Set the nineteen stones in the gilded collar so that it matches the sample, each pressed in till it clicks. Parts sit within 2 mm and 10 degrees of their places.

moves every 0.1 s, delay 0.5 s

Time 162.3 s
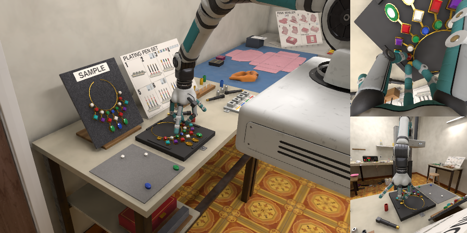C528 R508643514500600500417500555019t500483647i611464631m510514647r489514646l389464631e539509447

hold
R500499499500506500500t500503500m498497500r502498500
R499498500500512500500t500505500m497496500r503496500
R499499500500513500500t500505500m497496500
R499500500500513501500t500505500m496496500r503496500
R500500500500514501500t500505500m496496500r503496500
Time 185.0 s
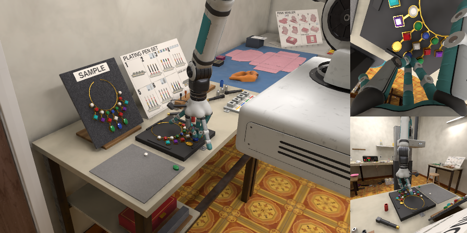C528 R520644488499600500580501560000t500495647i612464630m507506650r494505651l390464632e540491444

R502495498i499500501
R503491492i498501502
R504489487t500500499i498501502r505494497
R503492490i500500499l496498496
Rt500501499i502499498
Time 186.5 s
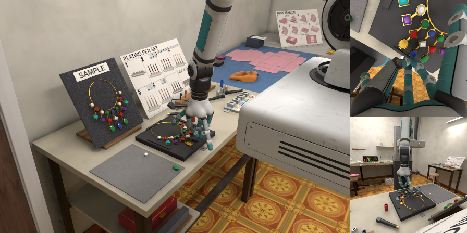C528 R520641484500600500580500560000t500496647i606466635m507507649r493507650l393465634e540487443

R476505457
R479509462
R484513470500499500500
R490514481
R495512490
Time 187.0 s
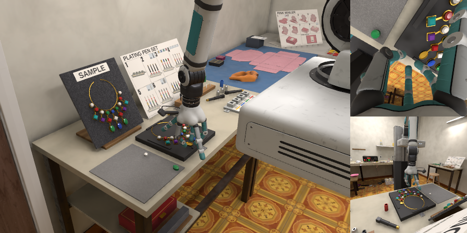C528 R511641468500600500580500560029t500477647i610464632m513518646r487518646l393465635e531483437

R499506497
hold
R501499500
hold
R501500500t500502500m499499500r501499500l494498494
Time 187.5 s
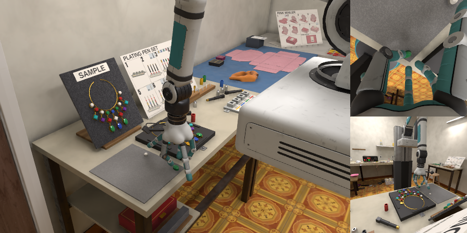C528 R500647450500600500580499561031t500477647i611464631m514519646r486519646l393465635e520486429

R501505500500501500500t500506500m497496500r503496500
R501509500500502500500
R501508500t500506500m497496500r503496500
R501504501t500505500m497496500r503496500
Rt500503500m497496500r503496500
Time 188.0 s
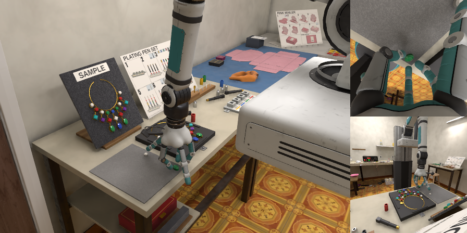C528 R500648450500600500580500561031t500477647i611464631m514519646r486519646l393465635e519488429

R501502501t500503498i501500499m499498499r501498499l497499497
Rt500503498i499500501l498499498
Rl498500499
Ri499500501l499500499
R501500500
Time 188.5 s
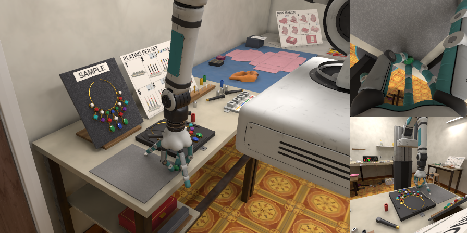C528 R500651450500600500581500559018t500484647i611464631m510514647r490514647l392465633e518490430

R502495500
R502489502r501499499l502501502
R504481508500498500500
R508478516500495500500
R513481528500493500500i499500501l499500499
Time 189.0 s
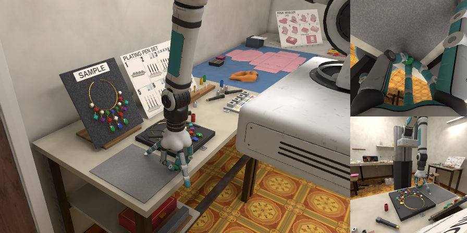C528 R500651450500600500581500559017t500484646i610464632m510514646r490513646l392465633e518491430

R516486538500491500500
R518492542500490500500
R518497542500490500500m499498499l501500501
R516500536500490500500
R513501530500490500500
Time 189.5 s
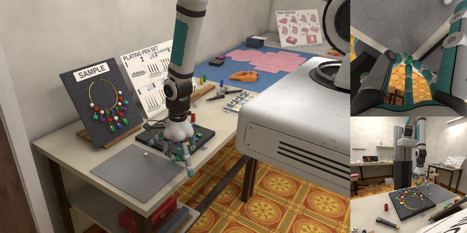C528 R502644455500600500577500563017t500485646i610464632m510514646r490514646l393466635e521485430

R509504520501492500500l499499499
R506506511501494500500
R503503505
hold
hold
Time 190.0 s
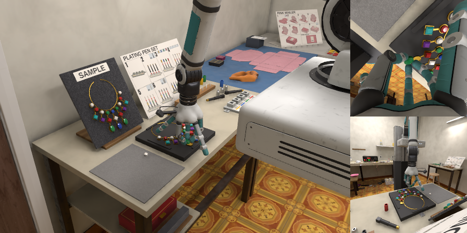C528 R511641476500600500564501577017t500485646i609464633m510514646r490514646l392465634e532486438

hold
R500504499
R500509499500501500500
R501508499
R501504500
hold
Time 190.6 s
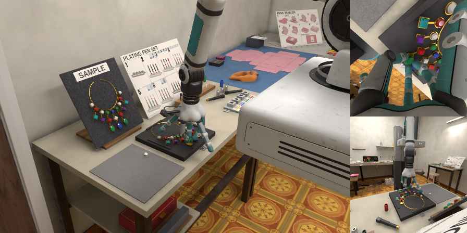C528 R513643481500600500558500581017t500485646i609464633m510514646r490514646l391464633e535489441

R500501499
hold
hold
hold
R501499500500498500500t500501500m499499500r501500500
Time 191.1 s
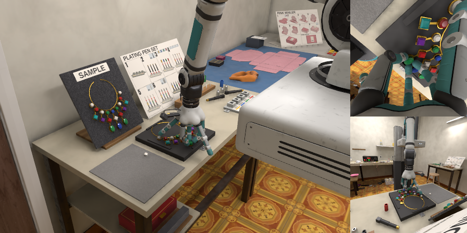C528 R513647481500600500559500581017t500485646i609464633m510514646r490514646l391464633e534492442

R501499500500497500500t500499500m500499500r500499500
R501498499m500501500r500501500
R501495499m501501500r499501500
R500491499t500499500
R500489499m501502500r499502500
R500492500t500497500i501500499l499500499
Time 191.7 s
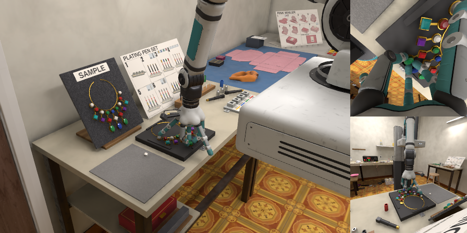C528 R513647481500600500558500582017t500484647i609464633m510514646r490514646l391464633e534492442

Ri503499498m501501500r499501500l497499498
Rt500498500i503499497l497499497
Ri504499497l496499497
R501499499t500502500i503499497m499499500r500499500l497499497
R501498500500498500500t500505500m497496500r502497500
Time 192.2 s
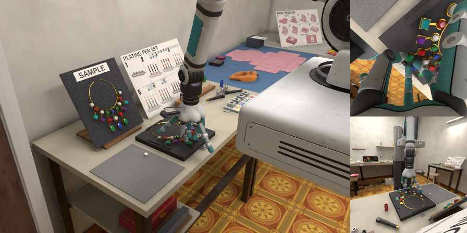C528 R513643481500600500557500582020t500483647i609464633m511515646r489515646l391464633e535489441

R502498501500497500500t500505500
R502499501500497500500t500505500m497496500r503497500
R501500500500496500500t500505500m497496500r503497500
R501500500500496500500t500505500m497496500r503496500
R501500500500496500500t500505500m497495500r503496500
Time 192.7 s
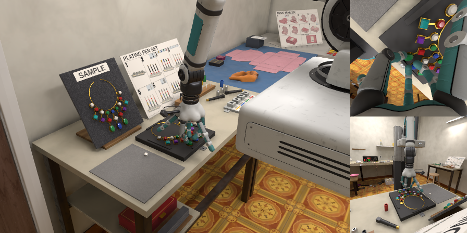C528 R513643481500600500557500582022t500482647i612464630m511515647r489515646l388464630e535489441

R501499500500496500500t500505500m497495500r503496500
R501499500500497500500t500505500m496494502r503496500
R501499501500497500500t500504500m495495501r504495500
R501500500500497500500r505494502
R500503499t500504498i502499498m494495497r504496499
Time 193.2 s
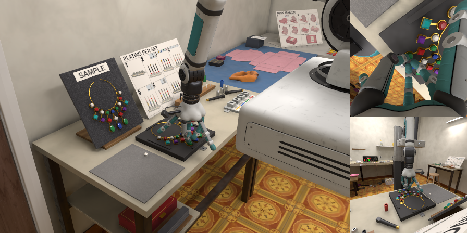C528 R513643481500600500551500586008t500490647i610464632m507510647r492511647l390464632e535489441

R500507499500499501500i501500499m494495497r504497496l499500499
R501509500t500505497m494494496r504497494
R501511500t500504498i499500500l501500500
R501511500
R501510499i500500499l500500499
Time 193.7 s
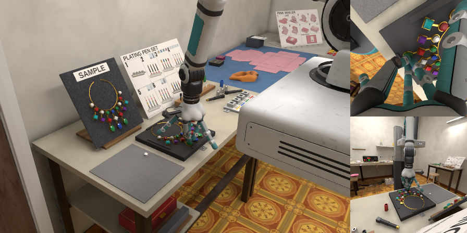C528 R513643482500600500545500589000t500494648i610464632m506506651r493507651l390464632e535489441

R501503500i502500499
R502495499l497499498
R506491494
R509489489m494494497
R507492491t500503498
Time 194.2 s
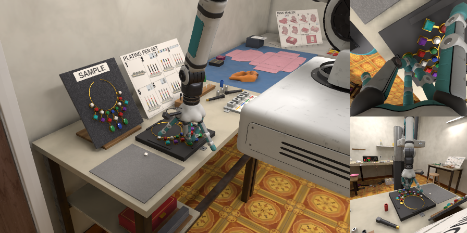C528 R513644482499600500545501589000t500497646i606465635m505507651r493508648l395465636e535491442

Ri499500500
hold
Ri498500501
R500499499i497501502
R496499498t500499499i500500501m497498498r502500498l499500499
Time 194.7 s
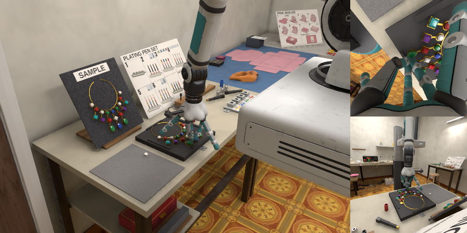C528 R515641479499600500545501589000t500496647i608465634m506506651r493507648l393465634e536487441

R489499497t500490500i504499497m499501496r498506499l497499497
R478499494t500486500i507498494m503507495r495510499l495499495
R469499492t500487501i506498494m507512498
R459500489t500492500m509513501l497499497
R452500488m506508500
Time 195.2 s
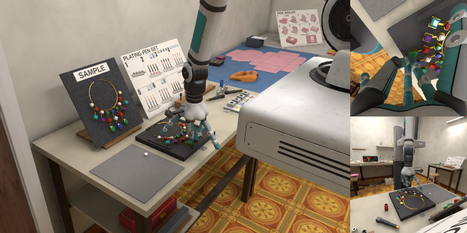C528 R515641479499600500545501589000t500495647i605466635m505506651r493507648l392465634e536486441

R449501487
R451503487500500500500
R457508489
R464512491
R477514494
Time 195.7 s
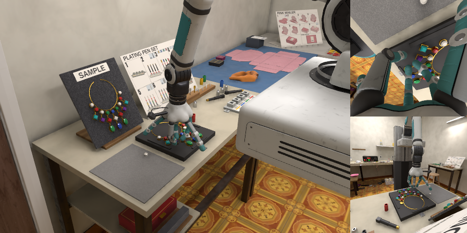C528 R499641475500600500545500589024t500480647i612464629m511516648r488516647l388464629e528488437

R489512497
R497507499
hold
hold
hold
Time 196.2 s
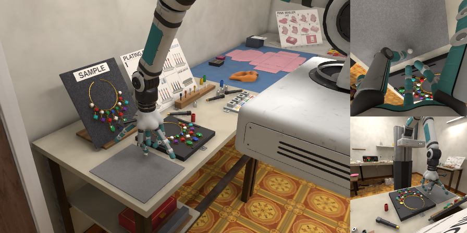C528 R475646469500600500545500589026t500479646i613463629m513517646r488517647l387463629e515497429

hold
R501504500t500502500m499499500r501499500
R501509500t500505500m497496500r503496500
R501508500m495494500
R501504500t500505500m497496500r503496500
Rt500505500m497496500r503496500
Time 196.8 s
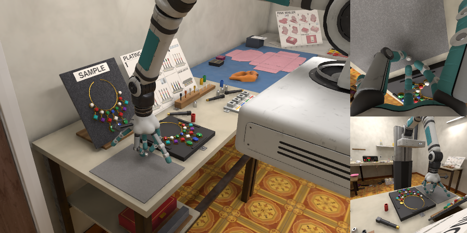C528 R473648469500600500545500589026t500479646i613463629m513517646r488517647l387463629e513501429

Rt500503500m499498500r503498500
R500502499t500502499i499500501m498497499r503497499l502501502
Rt500502498i498501502r503497498l503501503
Rt500503498i498501503l504501503
R500501499i497501503m498497499l504501504
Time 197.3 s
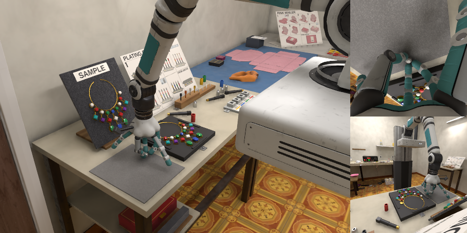C528 R473651469500600500545500589015t500485647i613463629m509513646r490513647l387463629e513504429

R501495499i495502504m499497499l504501504
R502489500i495502505m500496499l504501504
R506481508i495502504l502501501
R512477517500499500500
R519480528500498500500
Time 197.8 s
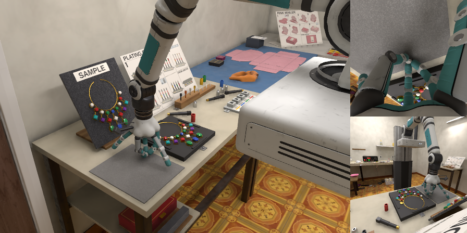C528 R473651469500600500545500589011t500487646i611464630m507512646r491511646l391465632e513504429

R524486537500498500500m498497498r500499500l497499497
R527492542500498500500
R528497543500497500500
R528499542
R528499542500498500500
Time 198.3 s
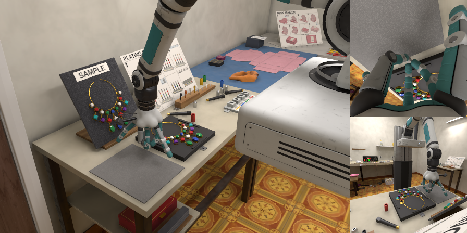C528 R476644474500600500544500590011t500487646i604466636m508511647r492511646l397466637e516498430

R528500542500498500500
R527500541501498500500
R524499537501497500500
R521500531
R515503521501498500500
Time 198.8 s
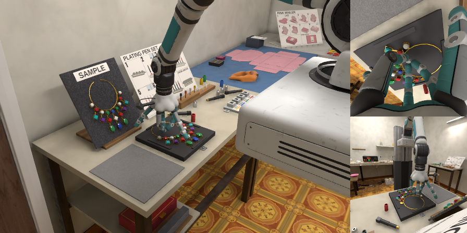C528 R491641497500600500540501592011t500487646i604467637m508511647r492511647l397467638e527501440

R508505512
R504503505
hold
hold
hold
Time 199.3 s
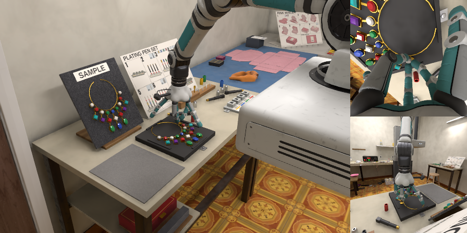C528 R504642517500600499536501593011t500487646i604467637m508511647r492511647l397467638e537511447

R500499499
hold
R499499499
hold
hold
hold
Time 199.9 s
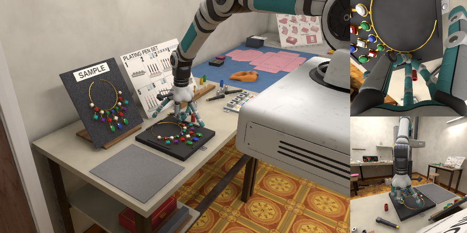C528 R505643519500600500535500594011t500487646i604467637m508511647r492511647l397467638e538515448

R501504500
R502508500
R502507499
R501504499
hold
R500500499t500502499r501499499
hold
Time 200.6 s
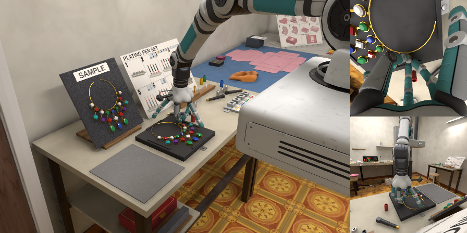C528 R505644520500600500535500594011t500487646i604467637m508511647r492511647l397467638e538516448

hold
R501500499500498500500t500501500l496499497
R501499499500497500500m500499500l499500499
R501498499t500499500m500501500r500501500l501500500
R500496499r499501500l501500500
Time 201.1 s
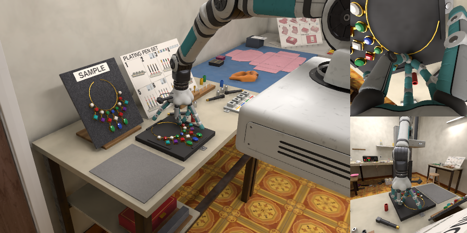C528 R505646519500600500535500594011t500487646i604467637m508511646r492511646l397467638e538519448

R500491499m501501499r499501500
R500488499t500499500m501501500r499501500
R500491499t500498500m502502500r498502500
Rr499502500l495498496
Ri505498496
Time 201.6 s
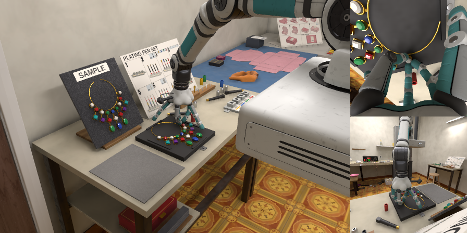C528 R505646519500600500533500594012t500486647i604467637m508511647r492511646l400468640e538519448

Rt500499500i507498495l490497492
Rt500502500i508497493m499499500r501500500l485495488
R501498500t500505500m497496500r503497500
R501497501500499500500
R501498501t500505500m497496500r502497500
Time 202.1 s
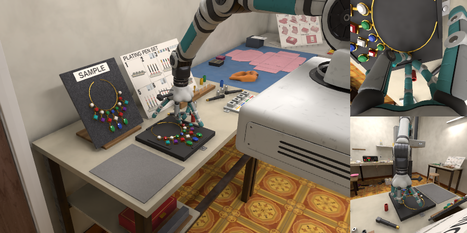C528 R505643519500600500533500594017t500484646i604467637m510513646r490513646l402468641e538515448

R501500500t500505500m497496500r502496500
R501500500t500505500m497496500r503496500
R501499501500499500500t500505500m497496500r503496500l499500499
R501499500t500504500m495494502r504496500
R501500499t500503500r505495502
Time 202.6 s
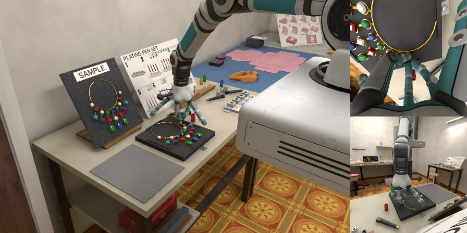C528 R505642520500600500532500595010t500488647i612464629m508511647r492511646l389464631e538515448

R500503499t500503498i499500501m495495497r504496499l499500499
R500506499t500504498i497501503m494494496r504496496l501500500
R500508499
R501510499t500504498i495502504m494495497l501500501
R501511499i495502504r505496496
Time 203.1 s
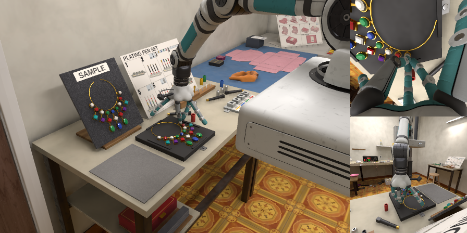C528 R505643520500600500531500595001t500494647i612463629m506507651r493507648l389464631e539516448

R502509499i495502504l499500499
R502501498t500501500
R503493497
R507489494i499500501l502501501
R510488491i499500501l503501502
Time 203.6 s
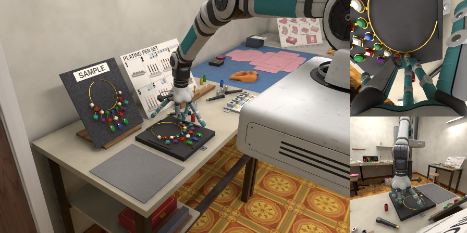C528 R505644520500600500531500595000t500497645i608465633m506507651r493508649l393465634e539519448

R507492492m495495497l504501503
hold
R501499499l501500501
hold
hold
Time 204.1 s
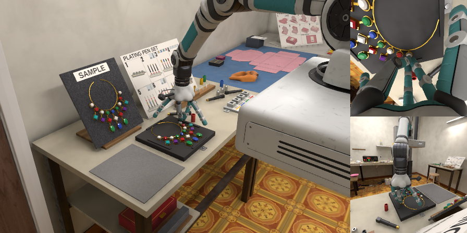C528 R507642519500600500531500595000t500496646i605466636m506506651r493507648l394466635e539514448

hold
Rt500502499
hold
hold
hold
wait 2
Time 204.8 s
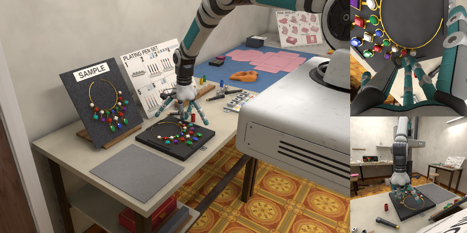C528 R508641518500600500531500595000t500496646i604466637m506506651r493507648l396466637e539510448

Rt500502498
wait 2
R500495499t500497500i501500499m498499498r502499498l499500499
R500489499t500486501i505498496m505510499r495509499l495499496
R501480494t500475501i508497493m512519497r491515500l492498493
R502472487t500475501i508497493m513520498r489518500l492497493
R502470475t500483500m511516500r491514500
R503472463m506509499l498499498
R505477455t500498500m502504499
R505483452
R505489454m500500499
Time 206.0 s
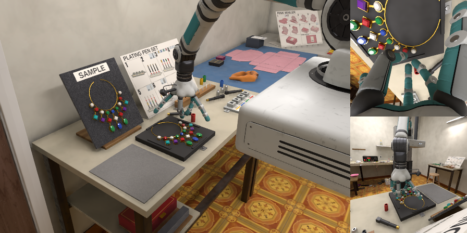C528 R508635516500600500531500595025t500478647i609464632m511516648r488516647l391465632e539505447

R504493459
R504497469
R502499479
R501499488
hold
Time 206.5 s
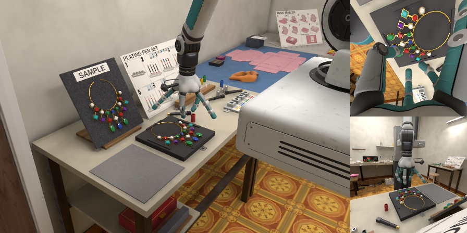C528 R510623495499600501531499595050t500466647i613463629m519527647r481527647l388463629e539481440

hold
hold
hold
R502499500
hold
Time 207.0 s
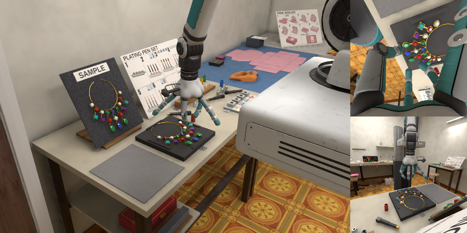C528 R511622482500600500531500595050t500466647i613463629m519527647r481527647l388463629e538473435

hold
hold
hold
hold
hold
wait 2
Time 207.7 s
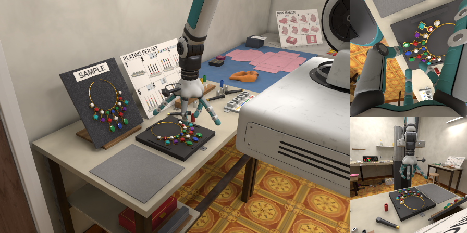C528 R511622482500600500531500595050t500466647i613463629m519527647r481527647l388463629e538473435

hold
hold
hold
hold
hold
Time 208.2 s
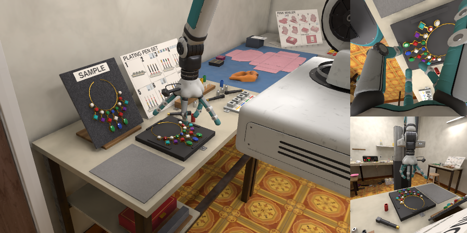C528 R511622482500600500531500595050t500466647i613463629m519527647r481527647l388463629e538473435

done
